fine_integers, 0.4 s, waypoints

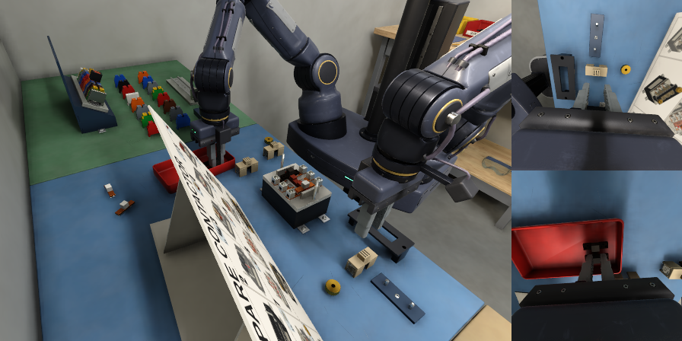R 475 -172 25, 0 0 -100, -100 6 0, 13. L 448 233 108, 0 0 -100, 99 -16 0, 27. Camera 834 342 479, -55 -56 -61, -74 67 5
47486,-17191,2524,21480,-22915,75,1301,44839,23271,10770,23923,20334,4,2701

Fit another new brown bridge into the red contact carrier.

47482,-17208,2972,21467,-22897,33,2701,44860,23281,10763,23922,20330,-1,2701
